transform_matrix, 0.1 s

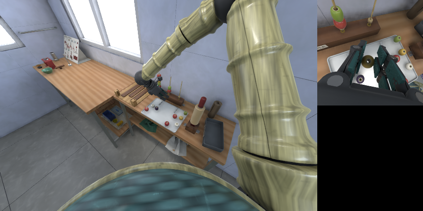R 716 -109 132, 13 -62 -77, -98 -22 1, 28. Head -6 46. Camera 131 -8 642, 69 -7 -72, -10 -99 0
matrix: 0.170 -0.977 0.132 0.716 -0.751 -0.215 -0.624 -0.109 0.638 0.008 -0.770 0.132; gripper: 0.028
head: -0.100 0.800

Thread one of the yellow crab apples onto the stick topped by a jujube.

matrix: 0.281 -0.932 0.228 0.743 -0.714 -0.361 -0.600 -0.121 0.642 0.006 -0.767 0.175; gripper: 0.024
